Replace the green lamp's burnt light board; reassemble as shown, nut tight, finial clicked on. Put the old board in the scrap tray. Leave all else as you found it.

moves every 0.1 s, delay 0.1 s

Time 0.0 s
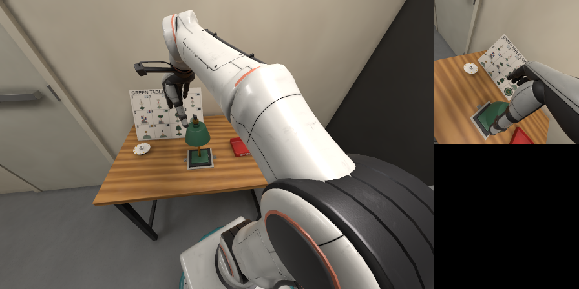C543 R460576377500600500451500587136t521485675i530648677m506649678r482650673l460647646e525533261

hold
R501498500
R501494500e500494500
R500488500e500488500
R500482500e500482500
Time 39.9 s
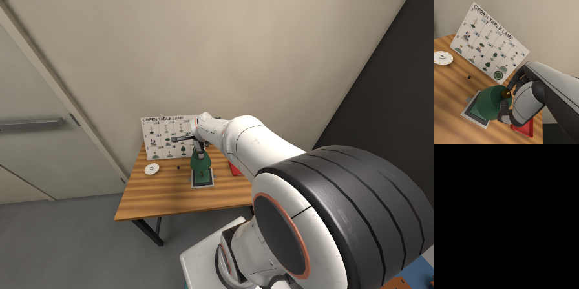C543 R477638382500600500485500599019t524538655i524595657m509562605r486557593l470556584e523533263

R500500499500522499500
R500500499500527499500
R500500499500533499500
R500501499500541499500
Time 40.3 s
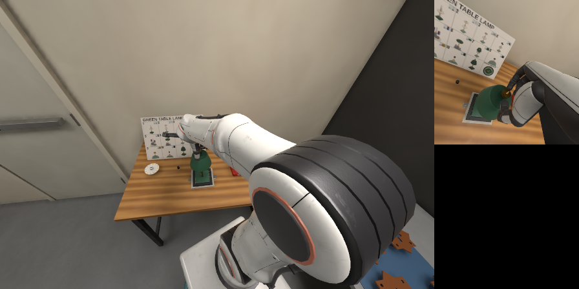C543 R478638382500600500522500597019t524538655i524595657m509562605r486557593l470556584e523532266

R499501498499546499500
R498502498498550499500
R498502498498551498500
R498502498498552498500
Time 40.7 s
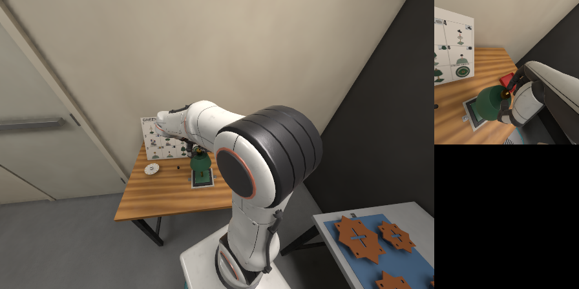C543 R477638382499600502581500559019t524538655i524595657m509562605r486557593l470556584e514532280

R498502498498553499500
R499502499498553500500
R499502499497553500500
R498501499497553501500
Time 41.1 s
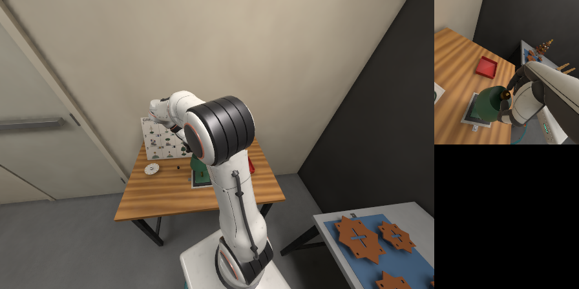C543 R477638381501600502599500483019t524538655i524595657m509562605r486557593l470556584e500538300

R498501500498553501500
R499501500498552501500
R499500501499553501500
R500499501499552502500
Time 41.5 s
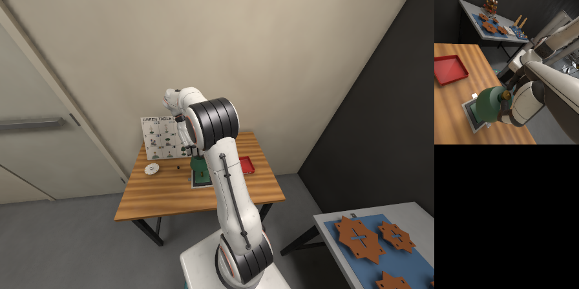C543 R476638381502600501556500417019t524538655i524595657m509562605r486557593l470556584e497546316

R500499501499547502500
R500499501499539502500
R500498500500526503500
R500498499500512503500
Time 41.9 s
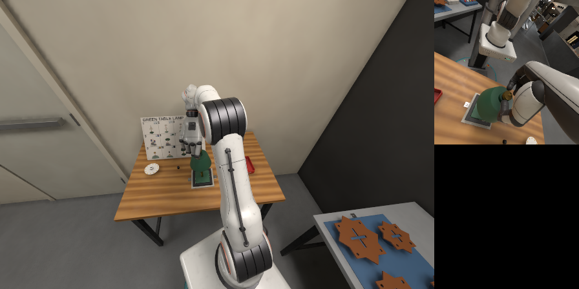C543 R476639381503600500494500400019t524538655i524595657m509562605r486557593l470556584e503548322

hold
hold
hold
R500498500
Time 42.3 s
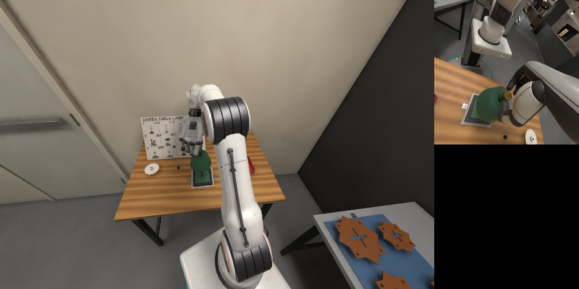C543 R476638382501600500488500401019t524538655i524595657m509562605r486557593l470556584e504547321

R499497500
hold
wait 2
Rt501505500i501495500
hold
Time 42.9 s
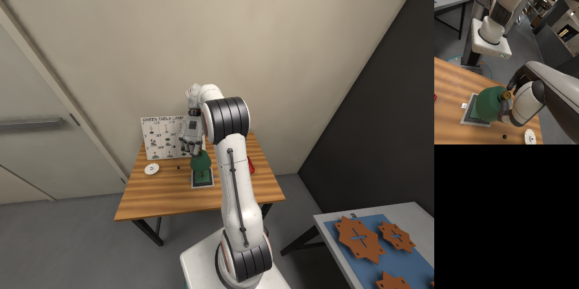C543 R475638382500600500488500401019t524538655i524595657m509562605r486557593l470556584e504548321

Ri501495500
Rt500497500i501494500
hold
Ri500494500
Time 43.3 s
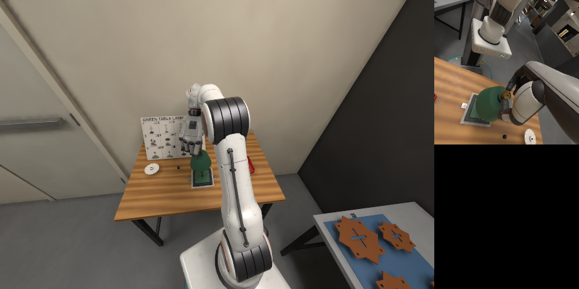C543 R475638382500600500488500401012t524542655i525589657m509562605r486557593l470556584e504547321

Rt500501500i500499499
Rt500504499i500498498m500500499r500500499
Rt500506498i500496497m500500496r500500496l500500497
Rt501507498i501493497m500500495l501500496
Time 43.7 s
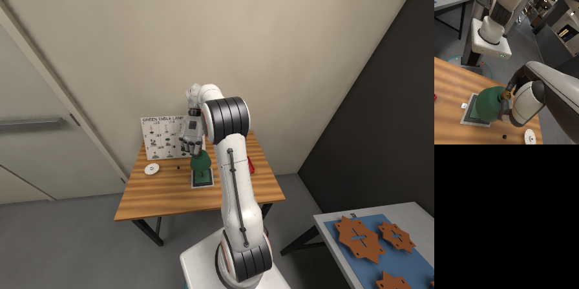C543 R475638382500600500488500401012t524541654i525586656m509562605r486557593l470556584e504547321

Rm500500495r500500496l501501496
Rt500506498i501493497m500500495r500500496l501501496
R501499499501492500500m500500496r499500496
R501499499501479500500m500500496r499501496l500501497
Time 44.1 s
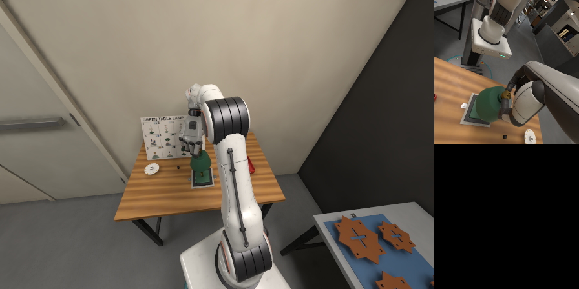C543 R475638382500600500489500401009t524543654i525585656m509562598r486557587l470557579e504547321

R501499498500466500500t501506498m500500496r500501496l500501497
R501500498500456499500m500500496r500501496l500501497
R501500497500449499500m500500496r500501496l500501497
R501500497500446499500m500501496l500501497
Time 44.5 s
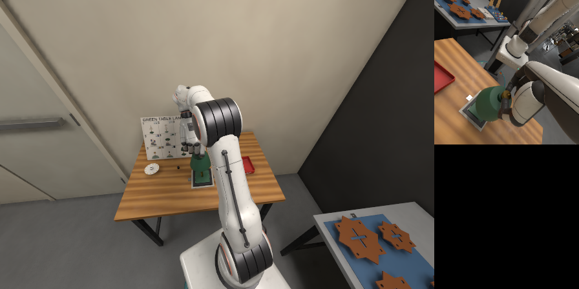C543 R476638381499600500543501410009t525543654i525585656m509562593r486558583l469558575e500548320

R501500498500446499500
R501499498501446499500i501493498m500502498r499502498
R502499498501446499500
R502499499501445499500
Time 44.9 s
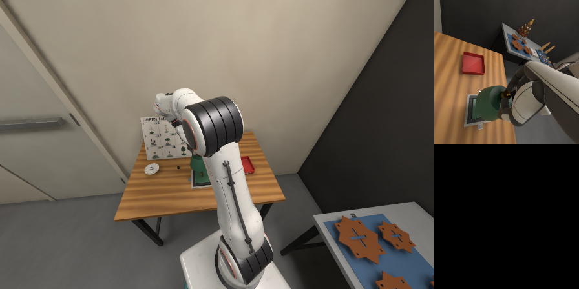C543 R476638381499600500596501470010t525543654i525585656m509564589r486559580l469559573e497542308

R502499499501446499500
R501499499501446499500
R501499499501447500500
R501499499501449501500
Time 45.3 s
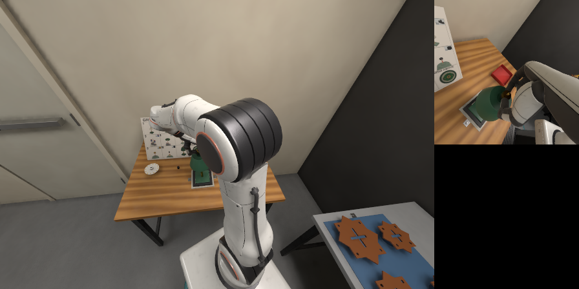C543 R477638382501600499587500550010t525543654i525585656m509564589r485560580l469559572e507534290

R501499500501450501500
R501499500502452501500
R501498499502457502500
R501498499501464502500t499505499r500501499
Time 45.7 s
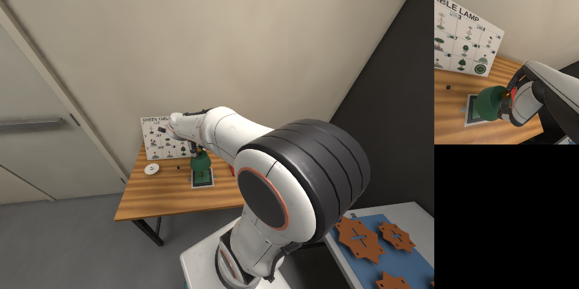C543 R477638382501600499530501595010t525543654i525585657m509564589r485560580l469559572e520532273

R501499499501472501500
R500499500502477501500
R500499500501480502500
R500499500501482502500
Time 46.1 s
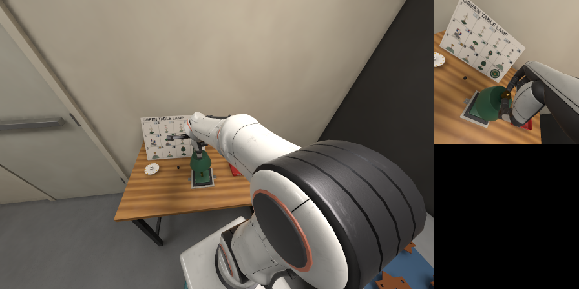C543 R477638383502600500489501599010t524543655i525585657m509564589r486561579l469559572e523533265

R501499500501484501500
R501499500500485501500
R500499500500485501500
R501499500500485501500
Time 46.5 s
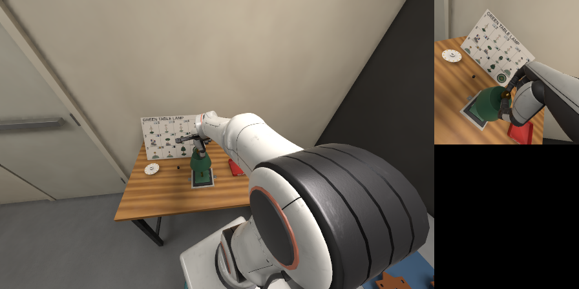C543 R477638383501600500465501594010t525543655i525585657m509564589r486561579l469559572e522533264

R501499499500485501500
R500499500500484501500
R500499500500482501500
R501499500500480501500
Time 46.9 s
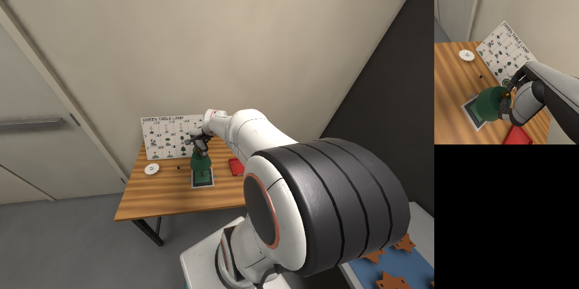C543 R477638383502600500444501583010t525543655i525585657m509564589r486561579l469559572e521532266

R501498500500477501500
R500498501500473501500
R500499501500470501500
R500499501499466501500
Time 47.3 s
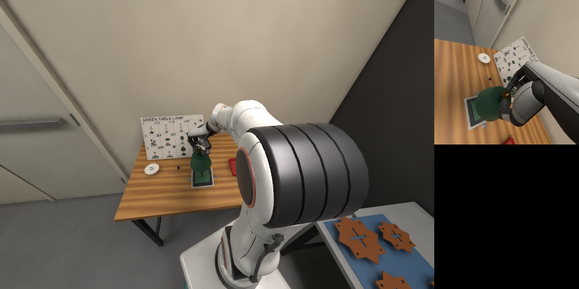C543 R476638383502600501418501557010t525543655i525585657m509564589r486561579l469559572e519532274

R499499500499462501500
R499499500499458501500
R499499499498455501500
R499500499498453500500
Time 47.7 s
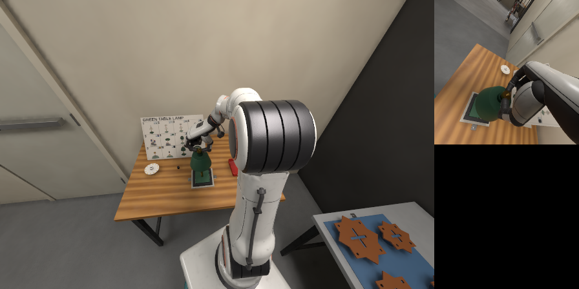C543 R476638383501600502400501500011t525543655i525585657m509564589r486561579l469559572e518534290

R499500499498455500500
R499500498498460500500
R500500499498470500500
R500500499498485499500
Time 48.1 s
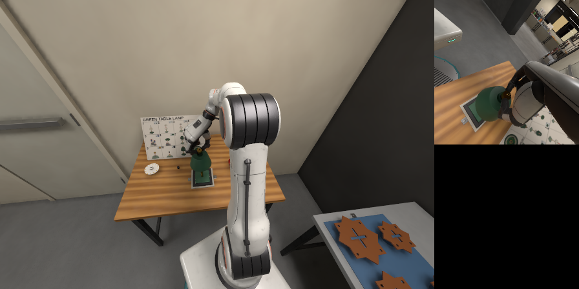C543 R475638383500600502419501441010t525543655i525585657m509564589r486561579l469559572e515539308

R501500499498496499500
hold
hold
Rt499503499i501495498
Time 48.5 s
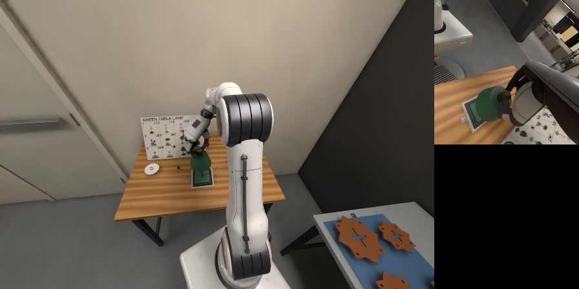C543 R475638382500600500424500434010t525543655i525585657m509564589r486561579l469559572e513541312

Rt500501500i500499500
Rt500499500i500501500
Rt500498500i500501500
Rt500497500i500502500
Rt500497500
Rt500497500i499506499m500499505r500499502l500499502
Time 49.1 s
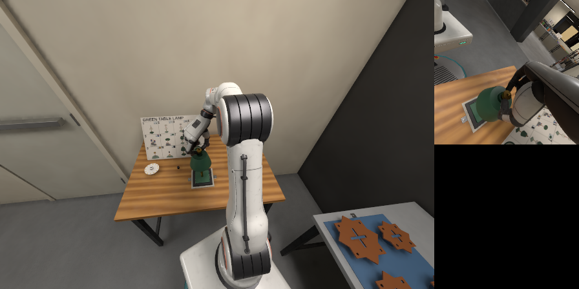C543 R475638382501600500424500435014t524541655i525588658m509564589r486561579l469559572e513541312

Rt500500499i499506499m500498510r500499505l500499505
Rt500501500i499504499m500497511r500496507l500498504
Rm500499510r500498509l501498508
R501499499500502500500t500499501i500501500m500500506r500499506l501499505
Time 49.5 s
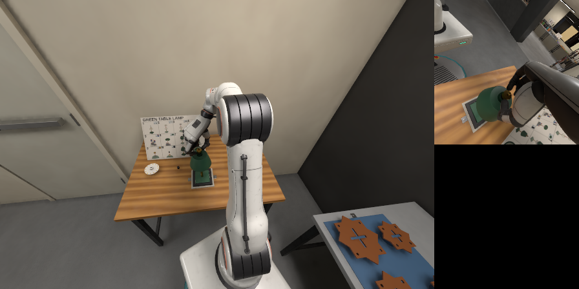C543 R475638382501600500424500435016t524540654i524594657m509561599r486558585l468557577e513541312

R502499499500508500500t500498500m500501504r500501505l501501504
R503499499500517500500r500500503l501500502
R503499500501525500500m500500502r500500503l501499503
R502499500501533501500m500500501
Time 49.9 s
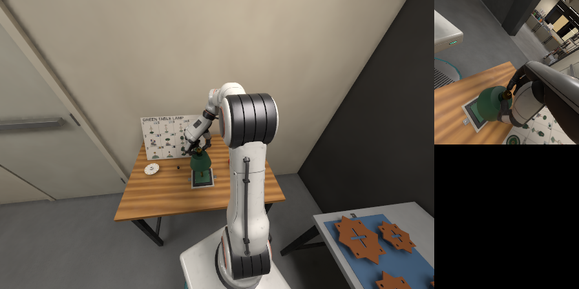C543 R476638382501600499414501449019t524538655i524595657m509562604r486558592l470557582e514540310

R502498500501541501500r500500502
R503497499501545500500
R502497498501545500500
R502498499502543501500
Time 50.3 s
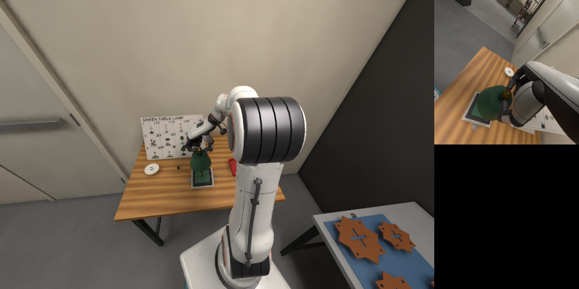C543 R477638383502600498400502508019t524538655i524595657m509562605r486557594l470556584e517535295

R502498499503539501500
R502498498502535500500
R501498498502531499500
R500499499502527499500
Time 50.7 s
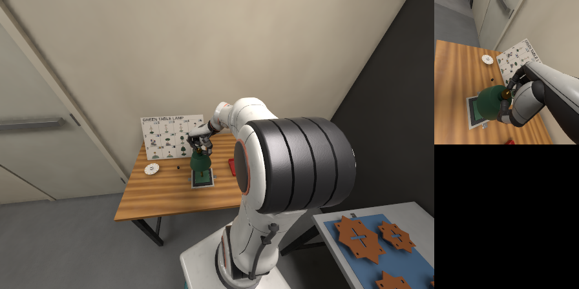C543 R477638383500600498421501561019t524538655i524595657m509562605r486557594l470556584e519532277

R500499499502523500500
R500499498501520500500
R501499498501518499500
R500499499501517499500
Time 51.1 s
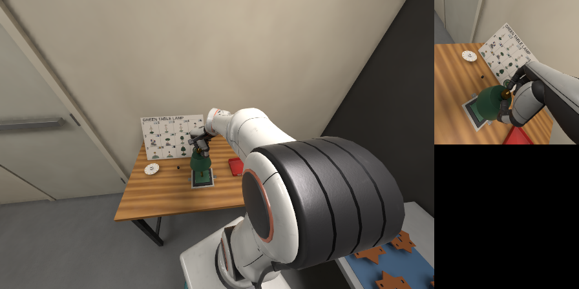C543 R477638382500600499446501584019t524538655i524595657m509562605r486557594l470556584e520532267

R500499499501515499500
R500500499500514499500
R500500499500514500500
R500500499500514500500
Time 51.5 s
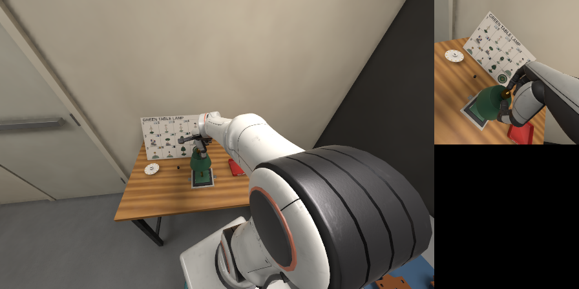C543 R477638382500600500467500595019t524538655i524595657m509562605r486557594l470556584e522533264

R500499499500515499500
R500500499500516499500
R500500500500518499500
R500500499500521499500
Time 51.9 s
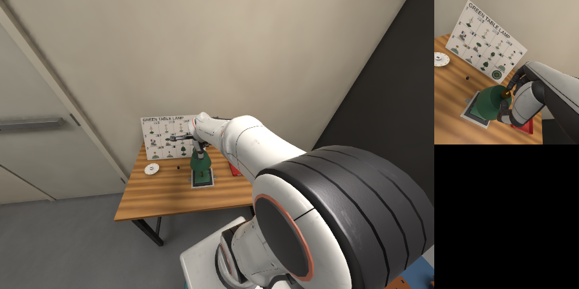C543 R477638382500600500491500600019t524538655i524595657m509562605r486557594l470556584e523533263

R500500499500526499500
R500500499500532499500
R500501499499540499500
R499501498499545499500
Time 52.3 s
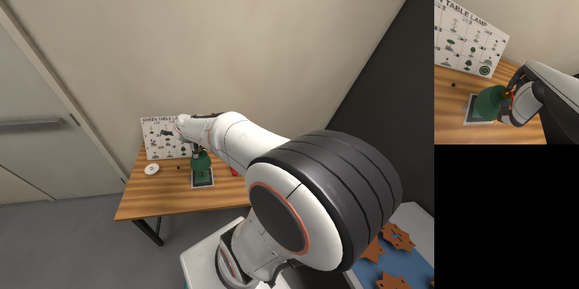C543 R478638382499600501534500594019t524538655i524595657m509562605r486557594l470556584e523532268

R499501498499549498500
R499501498498552498500
R498502498498553499500
R498503498498552499500
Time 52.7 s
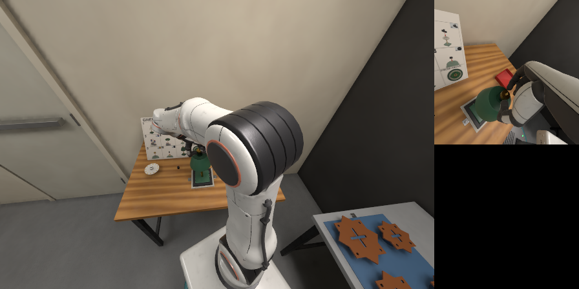C543 R478637382500600502589500545019t524538655i524595657m509562605r486557594l470556584e511533284

R498502498497553499500
R498502499497553500500
R498502500498553501500
R498501500498553501500
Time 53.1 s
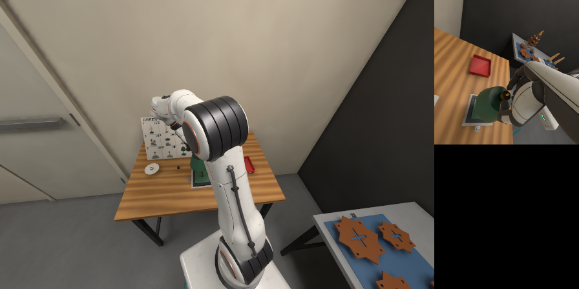C543 R477638381501600502594500467019t524538655i524595657m509562605r486557594l470556584e499540303

R499501500498553501500
R499501500499553501500
R499500501499552502500
R500498501499548503500
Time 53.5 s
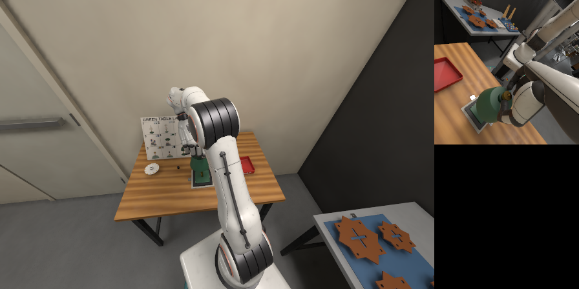C543 R476638381503600501541500409019t524538655i524595657m509562605r486557594l470556584e498547318

R500498501499541503500
R500498500500530502500
R500499500500514502500
hold
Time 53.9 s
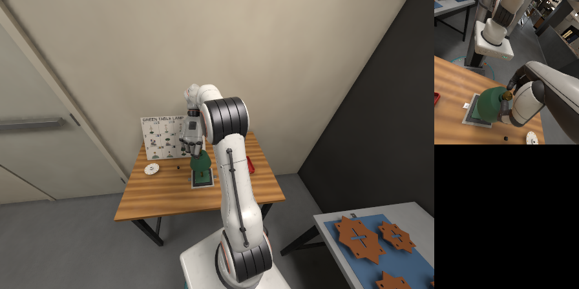C543 R476638382503600500489500401019t524538655i524595657m509562605r486557594l470556584e504548321

R500499499500500502500
hold
R500499499
R499498500
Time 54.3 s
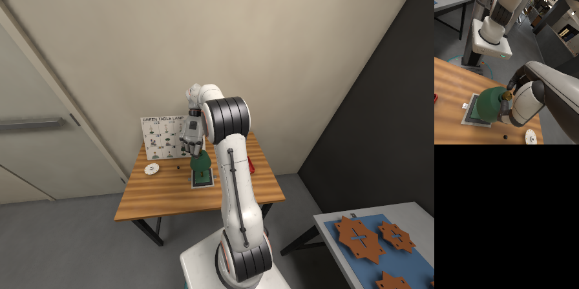C543 R476638382501600500488500401019t524538655i524595657m509562605r486557594l470556584e504547321

R498498500
hold
hold
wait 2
Rt500502500i500498500
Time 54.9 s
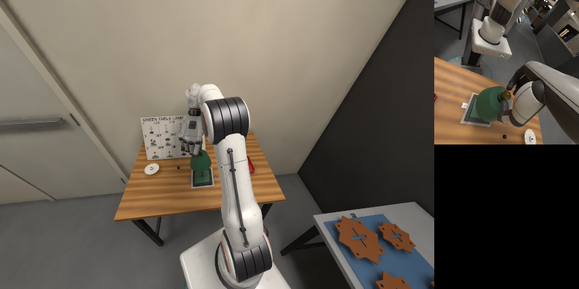C543 R475638382501600500488500401019t524538655i524595657m509562605r486557594l470556584e504547321

Rt500505500i500495500
hold
Ri501494500
Rt500499500i501494500
Rt500497500i501494500
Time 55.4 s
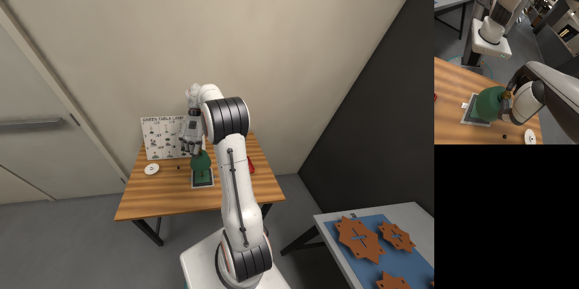C543 R475638382501600500488500401013t524542655i524590657m509562605r486557594l470556584e504548321

Ri501494500
Rt500501499i500498498r500500499
Rt500505498i500496497m500500497r500500496l500500497
R501499500t501508498i501495496m500499495l501500496
R501499500500499500500r500500496l501501496
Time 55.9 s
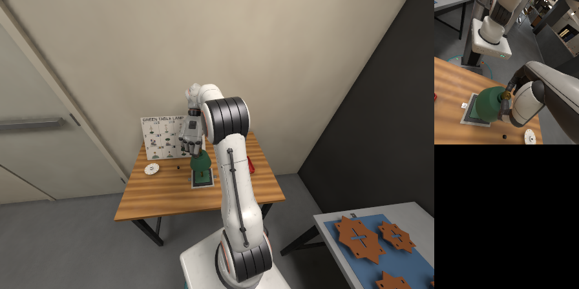C543 R475638382501600500488500401011t524541654i525586657m509562605r486557593l470556584e504547321

R501499499500489500500t501507498i501493497m500500495r500500496l501501496
R501499498500476500500m500500495r500500496
R501499498501463500500r500501496l501501497
R501499497501453500500m500500496r500501496l500501497
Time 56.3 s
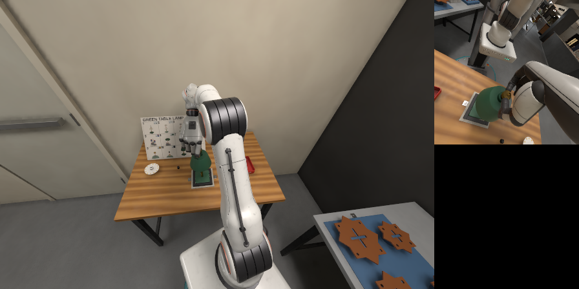C543 R475638382500600500506500400009t525543654i525586656m509561598r486557587l470557578e502548321

R501499497500447499500m500500496r500501496l500501497
R502500498500446498500
R502500498500446498500m500501496r499501496l500501497
R502499498501446499500
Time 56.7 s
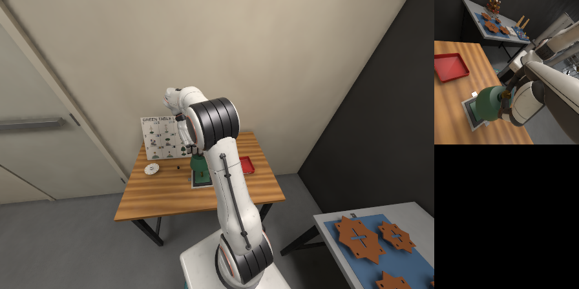C543 R476638381499600500573501432009t525544654i525586656m509561593r486558583l470558575e497545314

R502499499501446499500
R502499499501446499500m500502498r500502499l500501499
R502499499501446499500
R501498499501446500500
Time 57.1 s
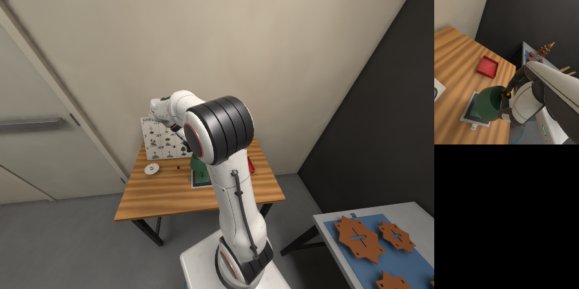C543 R477638382500600500600500507009t525544654i525586656m509563590r486559580l469559573e502537298

R501498500501448500500
R501498500501449501500
R501498500501451501500
R501498500502453501500
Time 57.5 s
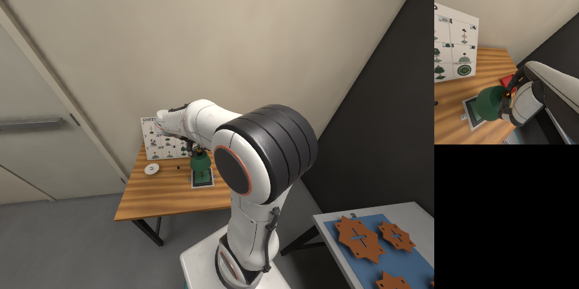C543 R477638382501600499565500576010t525544654i525586656m509564589r486560580l469560572e515532279

R501498500502459502500
R500498499501466502500
R500498500501472502500t499505498r499501499
R500498500502477502500
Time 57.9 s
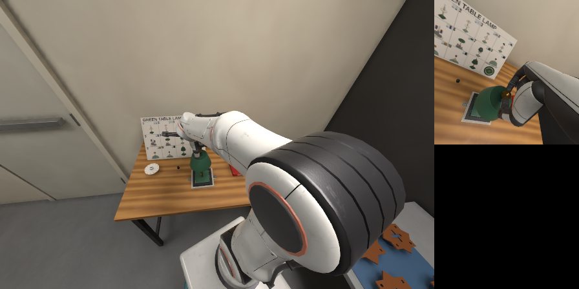C543 R477638382502600498507501600010t525544654i525586656m509564589r486560580l469560572e523532267

R501498500502481501500
R501498500501484501500
R501498500500485501500
R500498500500485501500
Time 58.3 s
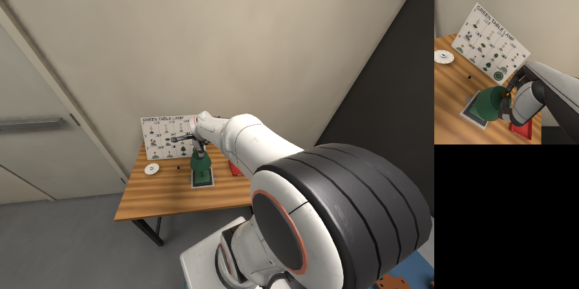C543 R477638383502600500477501597010t524544654i525586656m509564589r485561579l469560572e523533264

R500498501501485501500
R500498500500485502500
R501498500500485502500
R501498501500484501500
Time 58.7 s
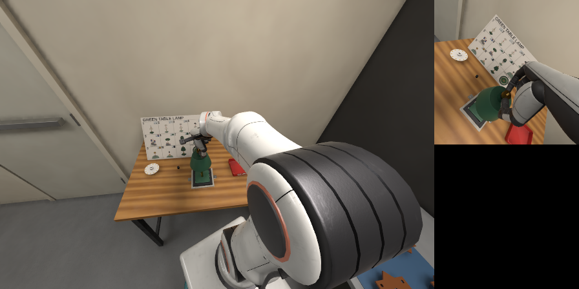C543 R477638383502600500455501589010t524544654i525586657m509564589r485561579l469560572e522532265

R500498500500481501500
R500498500500479501500
R500497501500476501500
R500498501500472501500
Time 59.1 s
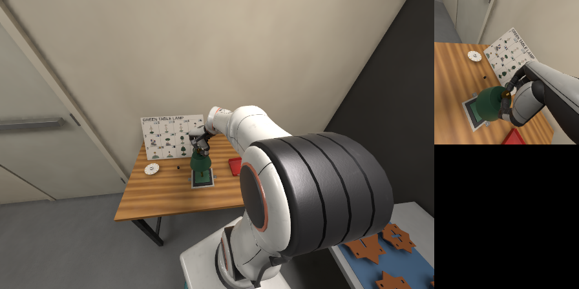C543 R477638383502600501432501573010t524544654i525586657m509564589r485561579l469560572e520532270

R500498501499468501500
R499498500499465501500
R499498500499460501500
R499498500499457501500
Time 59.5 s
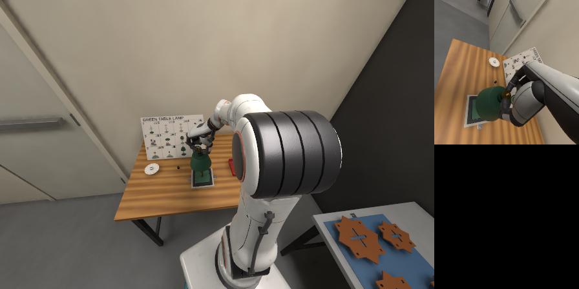C543 R476638383502600501406501534010t524544654i525586657m509564589r485561579l469560572e518532283

R499499499498455501500
R499499499498453500500
R499499499498457500500
R499499499498463499500
